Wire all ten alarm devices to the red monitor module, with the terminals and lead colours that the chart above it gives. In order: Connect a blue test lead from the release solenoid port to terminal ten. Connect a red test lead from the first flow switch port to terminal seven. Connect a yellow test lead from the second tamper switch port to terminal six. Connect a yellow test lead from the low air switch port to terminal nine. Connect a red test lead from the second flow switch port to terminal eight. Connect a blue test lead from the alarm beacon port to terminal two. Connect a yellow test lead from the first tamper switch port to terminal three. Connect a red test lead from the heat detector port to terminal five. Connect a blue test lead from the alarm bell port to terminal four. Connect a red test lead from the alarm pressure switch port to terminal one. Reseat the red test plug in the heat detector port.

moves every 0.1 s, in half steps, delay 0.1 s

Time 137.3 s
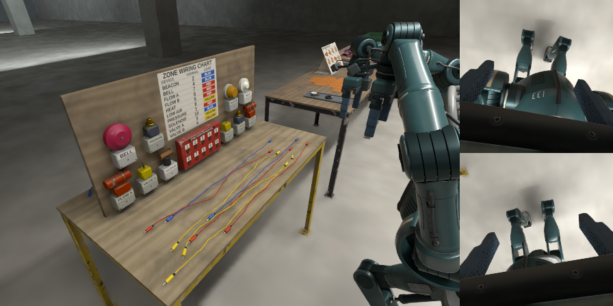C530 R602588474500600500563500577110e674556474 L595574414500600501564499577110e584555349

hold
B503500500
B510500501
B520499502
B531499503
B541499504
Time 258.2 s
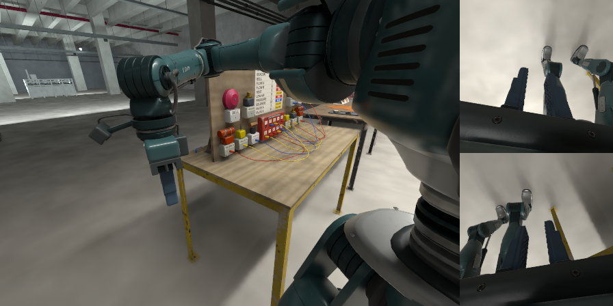C521 R464550332503600501460500592024e481485405 L523551195503600502460499592024e582484160

B563481452
B566480449
B568479448
B570479447
B571479446
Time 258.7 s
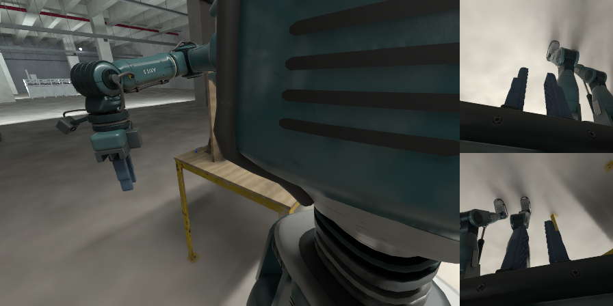C521 R437550348503600501478500597024e466485416 L470551202503600501477500597024e521484157

B572478444
B574477443
B574477443
B575477443
B574477443
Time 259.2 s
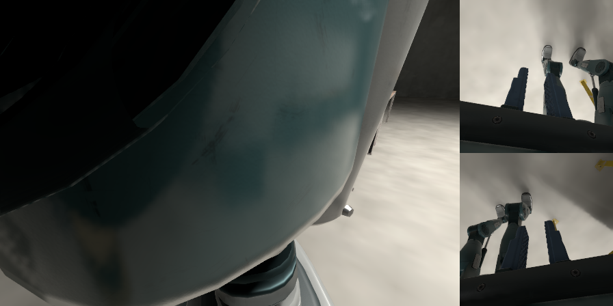C521 R410551370503600500498500600024e453485431 L413551220504600501497500600024e453484166

B574478444
B573478444
B572478445
B570478446
B569479447
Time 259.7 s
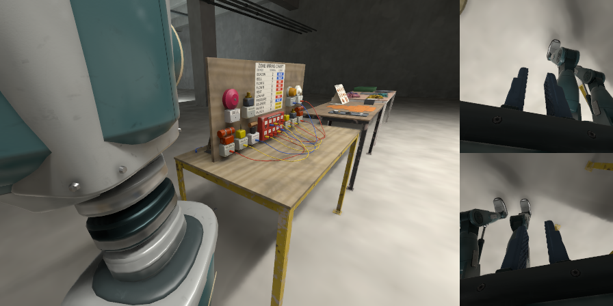C521 R388550397503600499518500598024e443485448 L361551250504600500518499598024e390484189

B567480449
B564481451
B562482453
B559483455
B556484457
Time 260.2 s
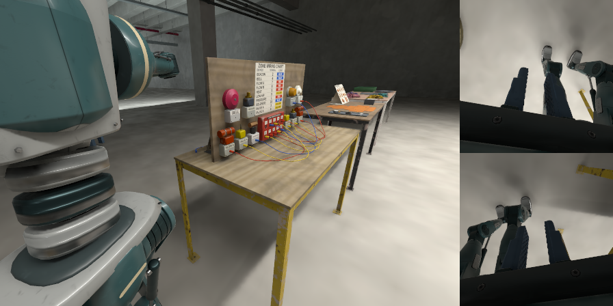C521 R374550425503600499536500593024e437485464 L321551285504600499535500594024e339484218

B551485460
B547486464
B543488467
B540489470
B535490473
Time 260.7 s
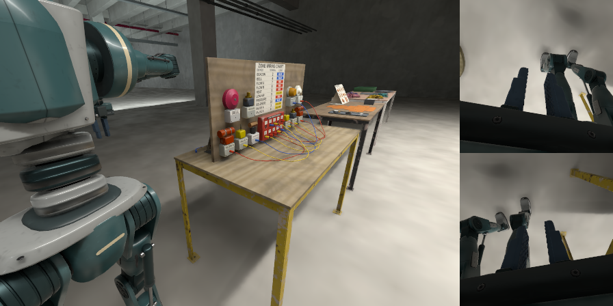C521 R368551446503600498548500588024e435485477 L296551315504600499547500588024e306484245

L500500500 B531491477
B526493481
B521495484
B515496488
B510497492
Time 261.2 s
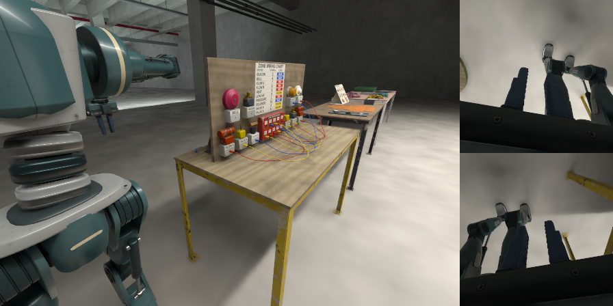C521 R365551459503600498554500584024e434485483 L283551333503600498554500584024e290484261

B505499496
B503500498
B505500496
B510500491
B516499486
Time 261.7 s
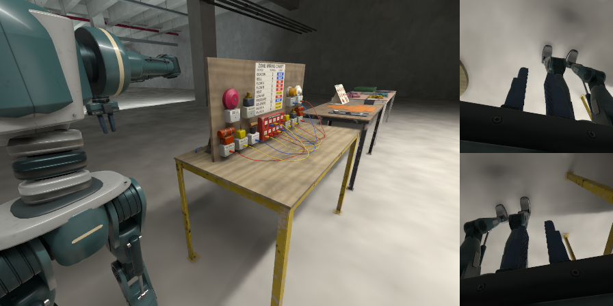C521 R365550461503600498556500583024e434485485 L281551337503600499555499583024e286484265

B522499482
B527499478
B531499474
B536498470
B540498466
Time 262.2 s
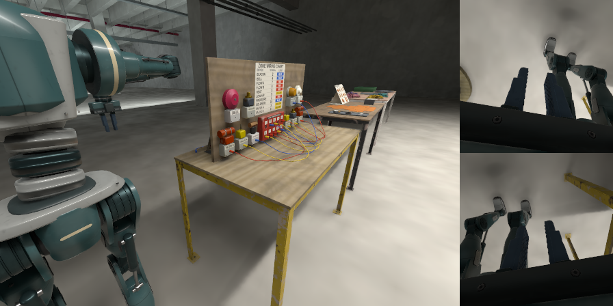C521 R362550471502600498562500579024e434485489 L269551353503600498561499579024e268484283

B545498461
B549497458
B553497455
B557496452
B561496448
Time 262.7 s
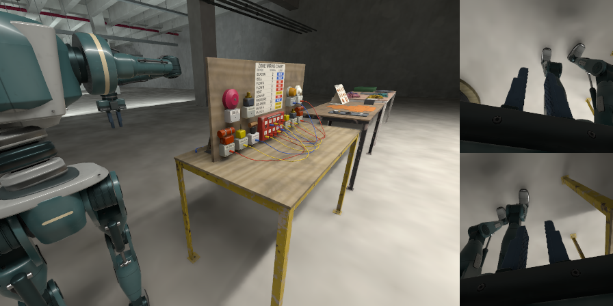C521 R360550489502600498573500568024e433485497 L250551387503600498572500569024e237484319

B563495446
B566495443
B569495441
B571495439
B574495437
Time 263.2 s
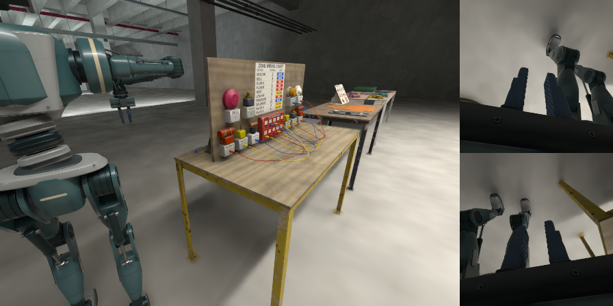C521 R361550514502600497585500552024e435485507 L233551436502600497585500553024e206484373

B575494436
B576494435
B576494435
B577494434
B578494434
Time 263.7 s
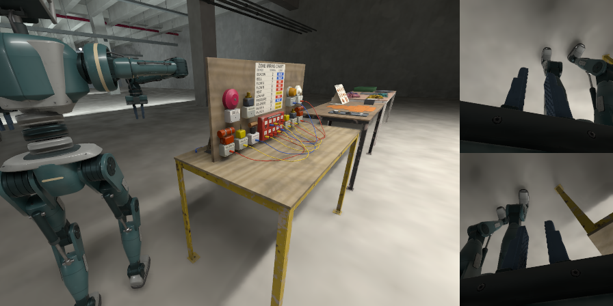C521 R369550542501600497595500531024e439485518 L227551496502600497595499532024e185484442

B578494433
B577494434
B577493434
B575494436
B574494437
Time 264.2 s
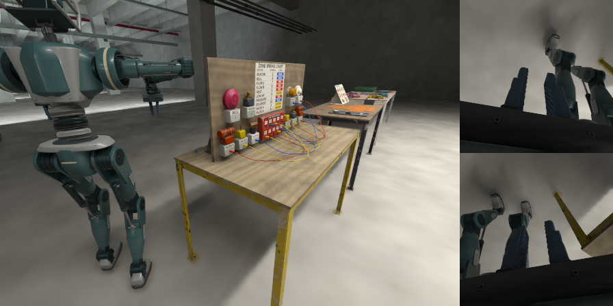C521 R384550568500600497600500507024e446485528 L234551557501600496600499508024e182484514

B572495439
B570495440
B566495443
B564495446
B561496448
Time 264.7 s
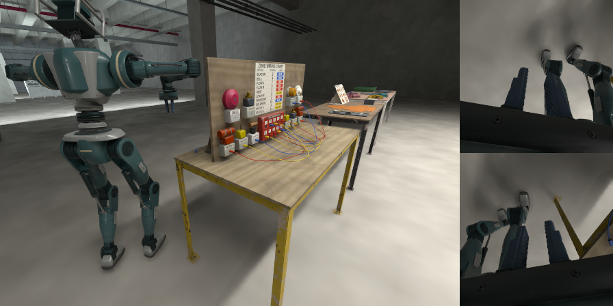C521 R402551588499600497599500486024e454485535 L254551610500600496599499486024e193484578

B557497451
B553497454
B550497458
B546497461
B541498465
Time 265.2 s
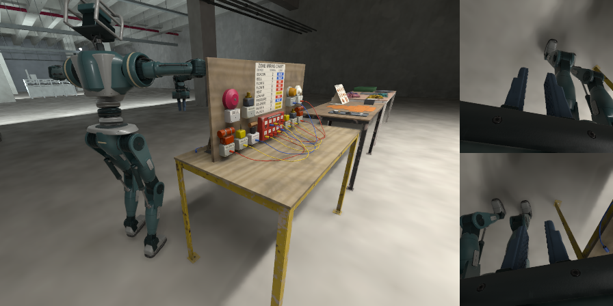C521 R419551600499600497595500469024e461485540 L277551647499600496595500470024e210484624

B537498468
B532499473
B527499477
B521499482
B516499486
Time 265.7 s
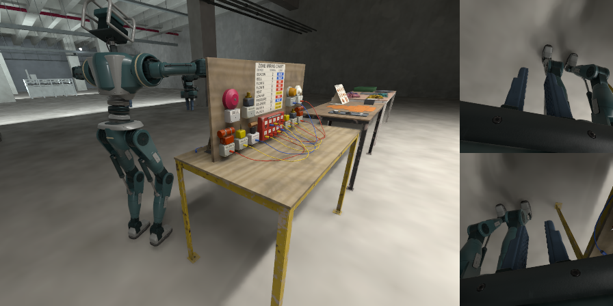C521 R430551607499600497591500460024e465485542 L293551667499600496592500460024e224484649

B512500490
B507500494
hold
hold
hold
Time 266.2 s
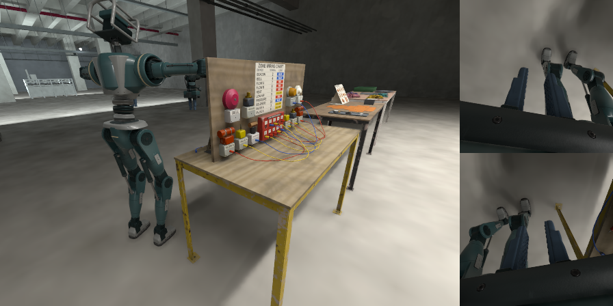C521 R433551608498600497590500457024e466485542 L298551672499600496591500458024e227484654

hold
hold
hold
hold
B501500499
B504502495
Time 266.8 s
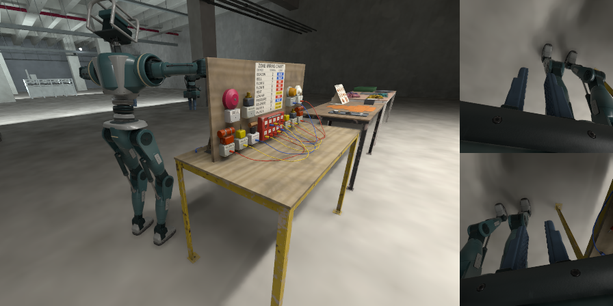C521 R433550608499600497590500457024e466485542 L298551672499600497591500458024e227484655

B508504489
B512505482
B516507476
B521509470
B525510464
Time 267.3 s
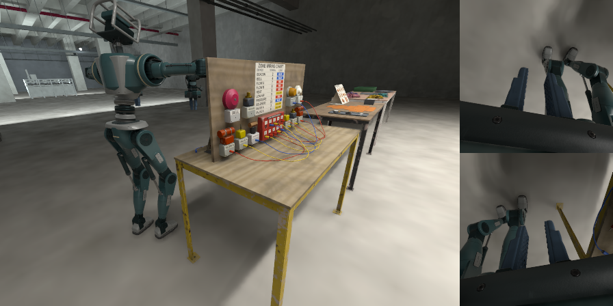C521 R436550608498600497587500451024e464485540 L305551681499600497588500452024e233484669

B529511458
B533513453
B537515448
B540516443
B543517438
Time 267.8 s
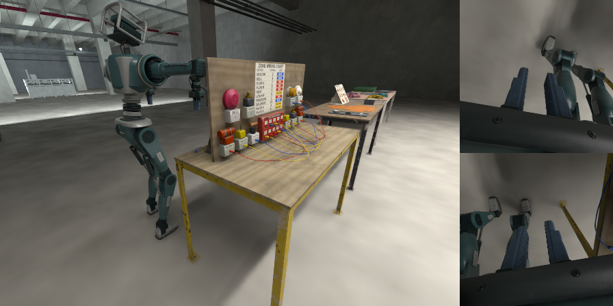C521 R443550608498600498577500437024e459485536 L327551704498600497578499437024e254484704

B547517433
B550518429
B552519426
B555520422
B557521419
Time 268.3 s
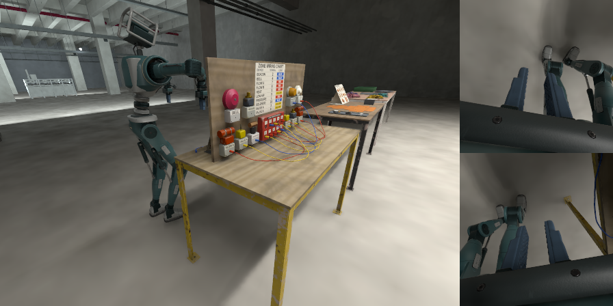C521 R453550606497600498558500419024e451485532 L366551728497600497559499419024e296484747

B559521417
B560522416
B561522414
B563522411
B563522411
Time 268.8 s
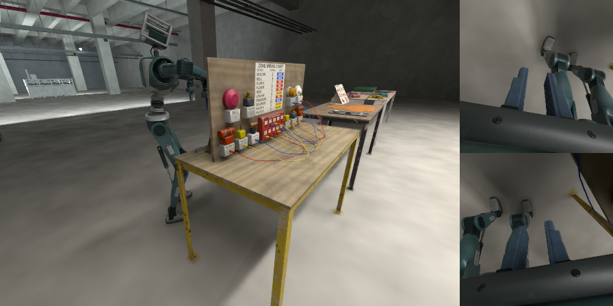C521 R465550601497600499531500405024e440485531 L419551743497600498532499405024e357484783

B564522410
B563522411
B562522411
B562522412
B561522413
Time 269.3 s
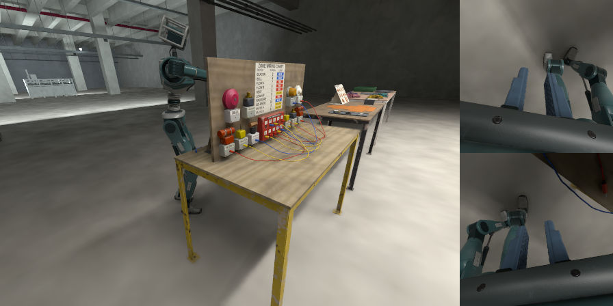C521 R474550591497600500499500400024e428485533 L476551741496600499500499400024e431484798

B560522415
B558521417
B556520421
B555520423
B552519427
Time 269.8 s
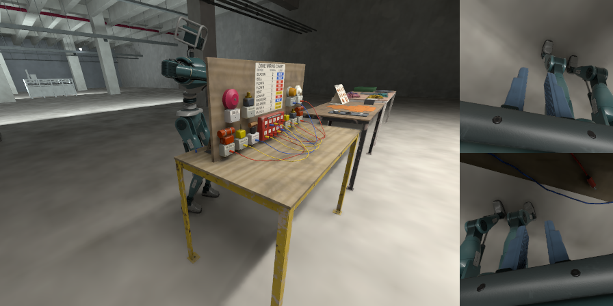C521 R480551580497600501470500405024e419485538 L525551722496600501470499405024e499484791

B550519429
B546518434
B543516439
B540515443
B536514448
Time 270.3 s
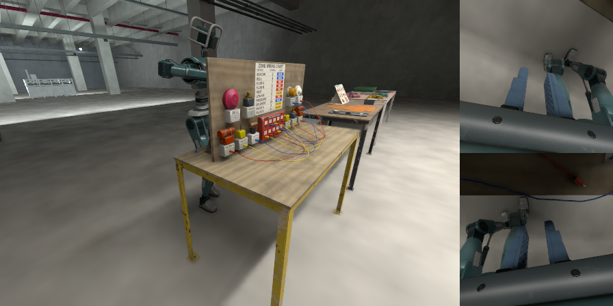C521 R482550570497600502448500414024e412485544 L559551698496600502449499414024e549484771

B532513453
B528512459
B524510465
B520508471
B516507476
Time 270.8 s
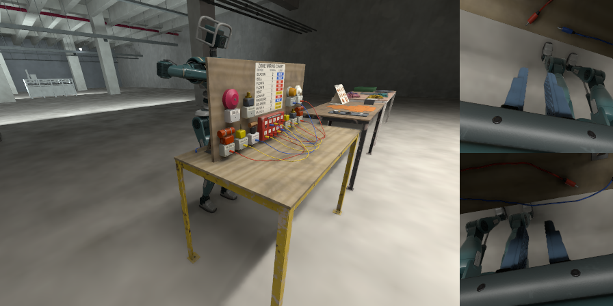C521 R481550564498600502436500423024e409485548 L577551680497600502437500422024e577484753

B512505483
B508504489
hold
hold
hold
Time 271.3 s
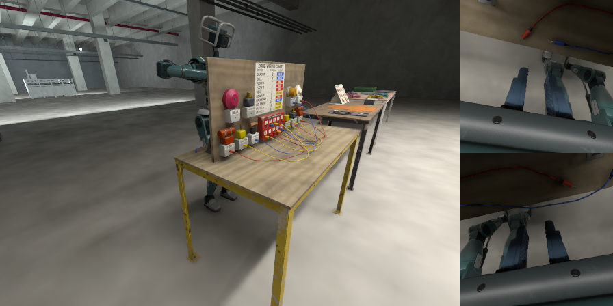C521 R481551563498600502434500425024e409485550 L581551675497600502434500425024e584484748

hold
hold
R499504496500502500496 L501504497499496498496
R494508494497504499500 L500510494501488496500
R486514486495506498500 L500520487501480491500
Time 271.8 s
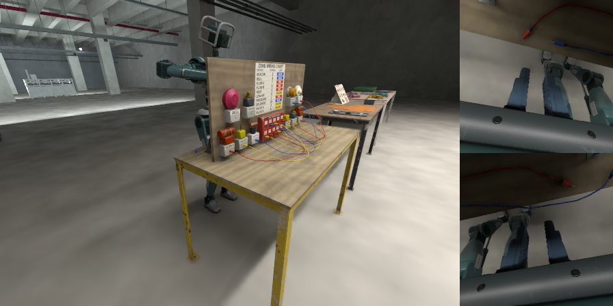C521 R481551562498600502433500426020e408485550 L581552674498600502437501422020e584484747

R483520481492508496500 L500528483500472489500
R477528472490512495500 L502532482500468487500
R474534467489514493500 L502532482501464485500
R470536462488516491500 L500532481500464483500
R468538463487518492500 L500532481501464485500
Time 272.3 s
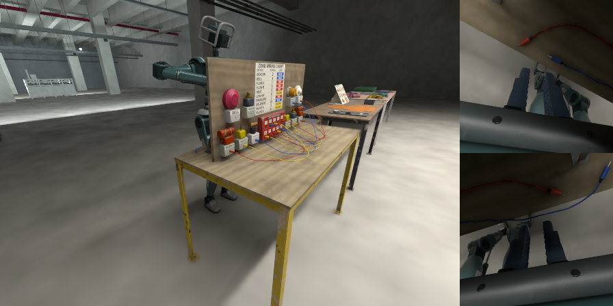C521 R475559555503600493425498434020e400487555 L581560670510599504462507408020e589486739

R468538463487518492500 L497534484499464485500
R470538462487516492500 L496534489501464485500
R469538460487516492500 L492534490501464485500
R467538461487518492500 L490534491501464485500e517512452
R467538461487518492500 L488534491499464485500e513518451
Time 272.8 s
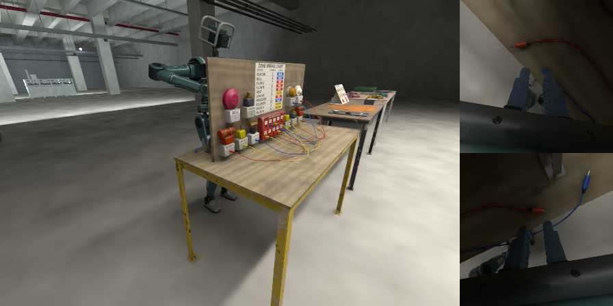C521 R467569545508598480415496447020e392487561 L579569666520597510495511401020e594490727

R468536463487516492500 L489532493499464485500e509524452
R468536463485516493500 L489532493501464485500e508528451
R468538463485518493500 L490534491501464485500
R470538462487518492500 L488534491501464485500
R468536463487516494500 L489534493501464485500
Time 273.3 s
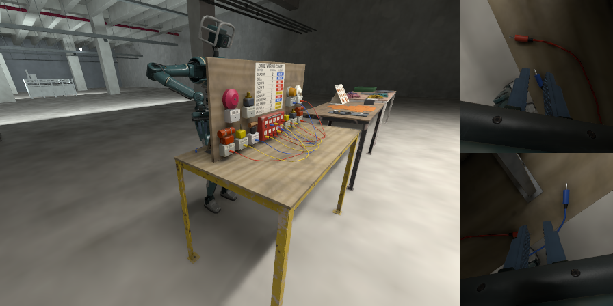C521 R459579535511594467408497461020e390487563 L576578664529594519528510405020e596497714

R468534463487516494500 L487532494499464485500
R468534464488516491500 L488532491499464485500
R473532465488514491500 L488534491501464485500
R474530469489512493500 L487534494501464485500
R478526474490512495500 L487532494501466485500
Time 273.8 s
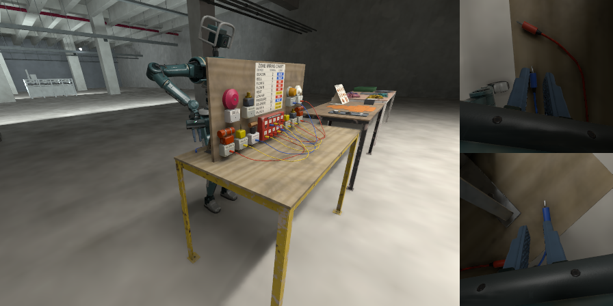C521 R451587525512589456403500474020e390487562 L573587663533590530559505419020e594506703

R482522479492510496500 L489528493500468487500
R488514485495506498500 L492522494500476489500
R492508490496504499500 L494516496500484494500
hold
L498502501
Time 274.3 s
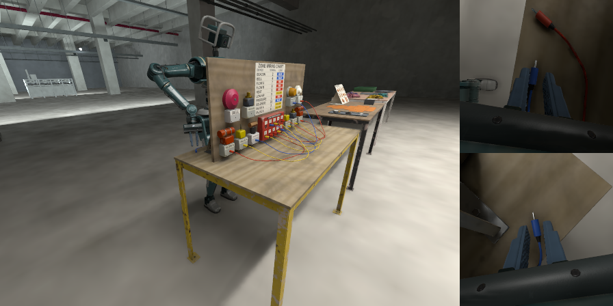C521 R448591522511587451402501480020e392488561 L571592661534587536573500432020e592512697

R500500500 L498500501500500500500
hold
L500500500
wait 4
R499498498e501498497
Re501496497
hold
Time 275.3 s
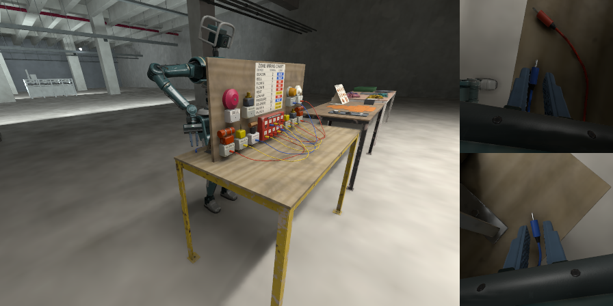C521 R448591521511587451402500480020e392488561 L571591661534587536573500432020e592512697

Re499500498
Re499500498
Re499500498
R502500499e499500498
Re500500500
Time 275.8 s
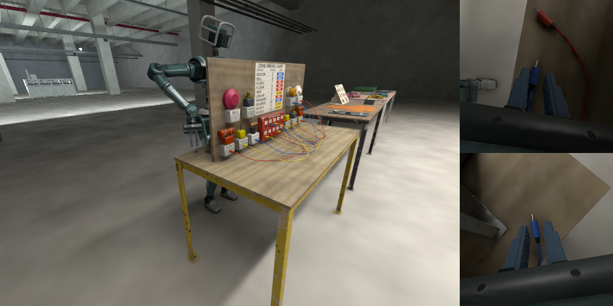C521 R448591521511587451402501480020e393488561 L571592661534587536573500432020e592512697

Re500500500
Re499500498
Re500498500
R502502499500498500500e502502499 L500504500
R506510498e507506495 L500512500500498500500
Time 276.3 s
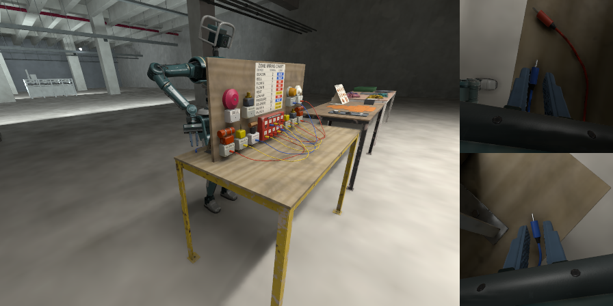C521 R448591521511587451402501480020e393488560 L571592661534587536573500432020e592512697

R506520500500498500500e514510486 L500522500500496500500
R506526500500498500500e517514488 L500526500
R504528501500498500500e517514488 L500526500500498500500
R506522500e514514491 L500524500
R504518499 L502518499
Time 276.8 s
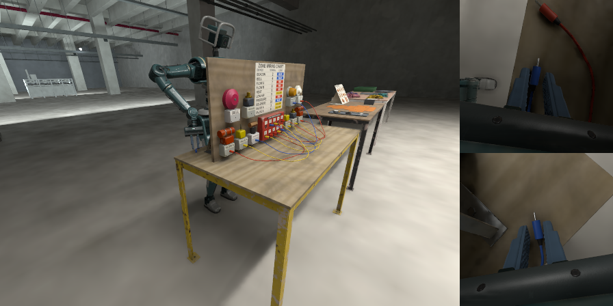C521 R450596521512587451403501478020e396491558 L571597661533587537575500434020e591516696

R502514499e508510497 L500514500e496500495
R500510500 L500510500
Re471532527 Le500500500
hold
R494500500
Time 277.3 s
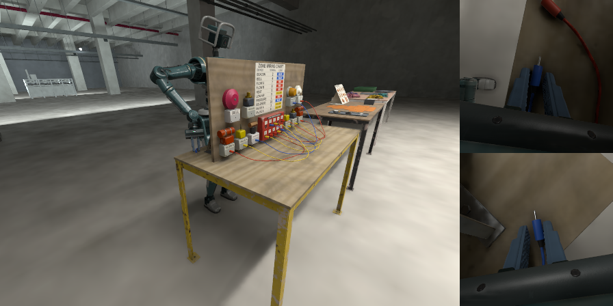C521 R451599522512587452403501477020e397493557 L571600661533587537575500434020e590516696

R489498498498502501480 L500500500500500500480
hold
hold
hold
hold
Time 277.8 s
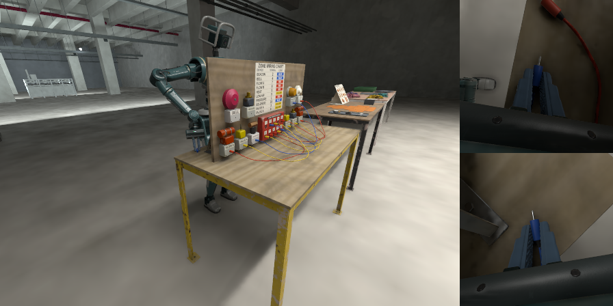C521 R450599522512587452402501478011e394496560 L571600661533587537575500434011e590516696

hold
hold
R500490500500504500500 L499494498
R497478503500512500500 L499484498
R496458506498522501500 L497468497
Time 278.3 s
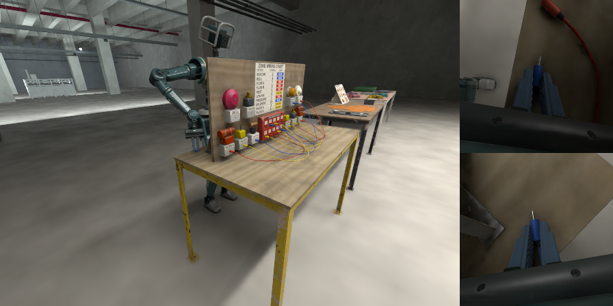C521 R449597522510587451402501482011e394494560 L571599661533587537575500434011e590516696

R496446514498530501500 L498456501
R504442524500536500500 L505448513
R514446535500538500500 L514446529
R523452547500538500500 L524448549500502500500
R527456554500538500500 L531450563
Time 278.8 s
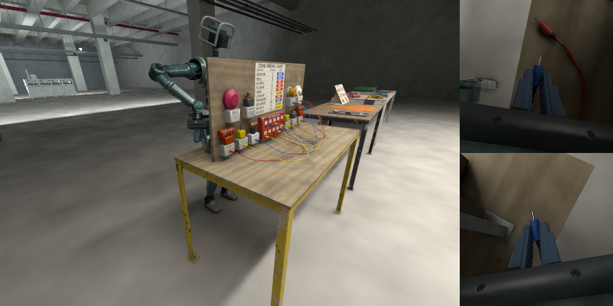C521 R451583529494586450401501513011e395489558 L573586666533587536574500433011e594508704

R528458556500538500500 L536452572
R528456556500538500500 L538452573
R528458556500538500500 L538454573
R528458556501540502500 L536454572502502499500
R527460554499538503500e538588506 L534456567
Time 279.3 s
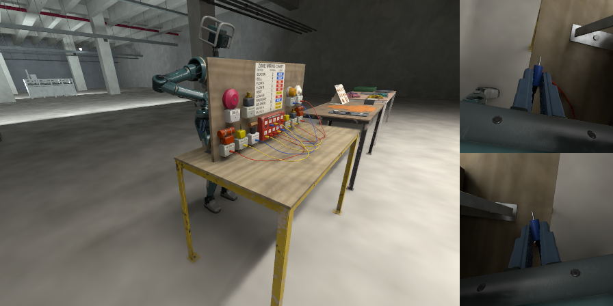C521 R459572544478587456411501546011e397509561 L583573685534587536574500432011e592496729

R526462550498534501500e547562494 L529460560
R520472538498526501500e542530485 L522472545500500500500
R511482526500518500500e531510485 L514482529
R504492511e516498490 L507492513
Re505498496
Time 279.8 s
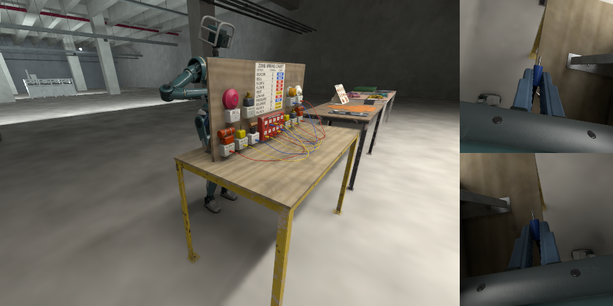C521 R463566553469587460422501563011e406517559 L588567696534587536573499432011e586491744

L500500500
hold
R500498500500502500500
B499499501
B496497505
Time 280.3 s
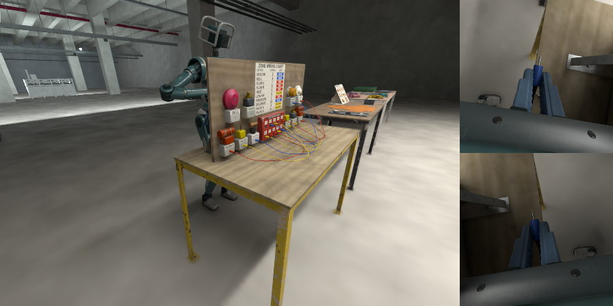C521 R463566553469587461423501563011e406517559 L588567696534587536573500432011e586491744

B490493512
B484488520
B478484527
B473480534
B468476541
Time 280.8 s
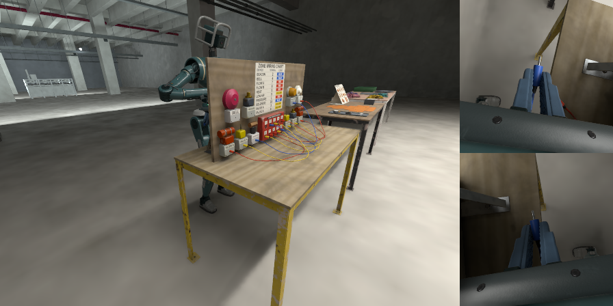C521 R461566553472587459418501557011e404517555 L575567705531587539578500438011e569491753

B464471547
B459468552
B456465557
B453463561
B450460565
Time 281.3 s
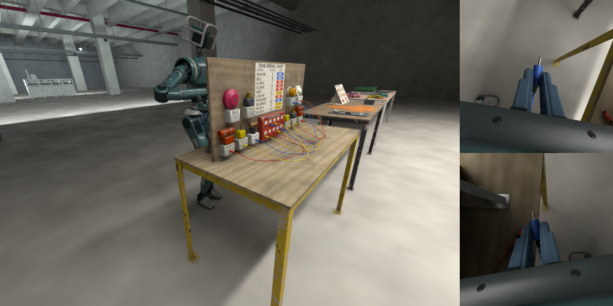C521 R457565554480587454409501540011e400517544 L539567725523587544589499454011e524491771

R499502498 B448458567
B448457568
B447457569
B447457570
B447457570
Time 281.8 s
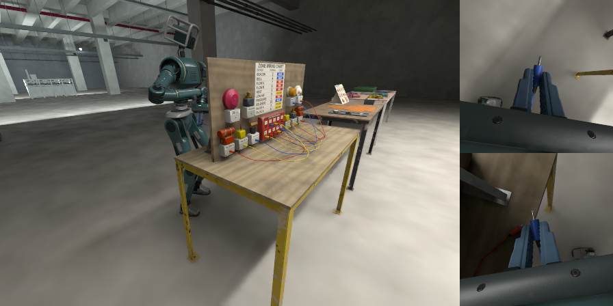C521 R451566552492587451401501517011e398517529 L488567739512587548597499477011e462491780

B448458568
B449459566
B452462562
B455464559
B459467554
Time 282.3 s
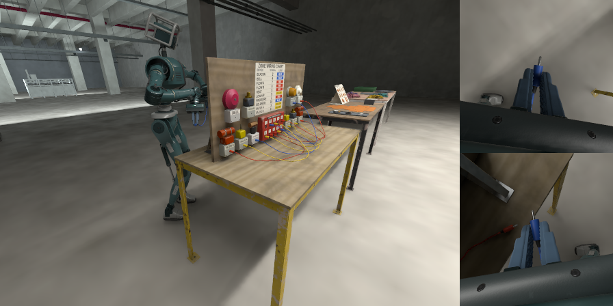C521 R445566550504587450400501493011e400517516 L438567740500587550600499501011e404491774

B462470548
B466474543
B471478537
B477483530
B482487523
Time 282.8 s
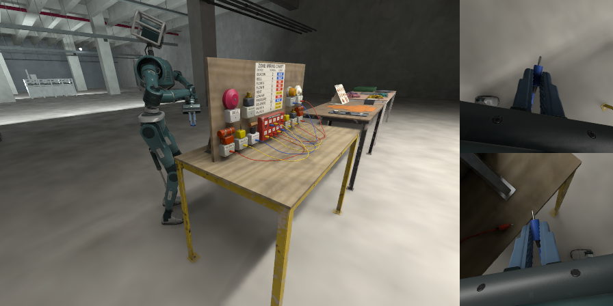C521 R442566548512587451402501478011e403517507 L407567735493587549599499515011e368491763

B488491516
B493495508
B497498503
B496498503
B492495506
